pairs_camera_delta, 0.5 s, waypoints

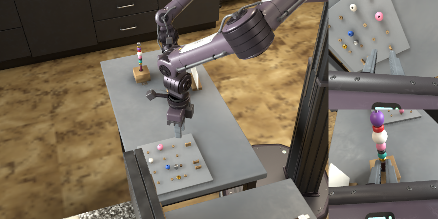R 43 -99 1608, 12 94 -31, -99 11 -4, 9. L 51 69 1357, 6 74 67, 30 -65 70, 25. Base. Camera 1067, -5 -74 -67

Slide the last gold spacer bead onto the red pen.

R: position x=+0 y=+0 z=+0 grip=-8 | L: position x=-5 y=+115 z=-58 rotation rx=-0.3 ry=-2.5 rz=-2.1 | base forward=+0 left=+0 turn_left=+0.0
